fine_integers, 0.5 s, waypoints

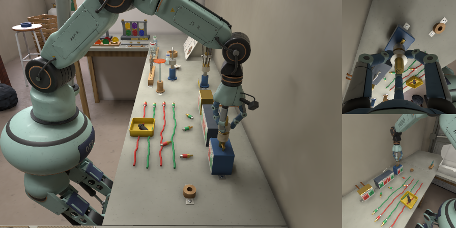R 563 -70 176, -1 0 -100, -98 -18 0, 31, tips 0 -23 146, 20 11 145, -22 12 146. Camera 459 -748 618, -9 85 -52, 99 11 0
56296,-7050,17600,24139,-20087,-90,3104,0,-2276,14561,1981,1147,14544,-2184,1198,14593

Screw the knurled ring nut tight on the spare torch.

56292,-7074,17804,23178,-21283,14,1661,0,-1767,14379,1309,857,14254,-1376,715,14295
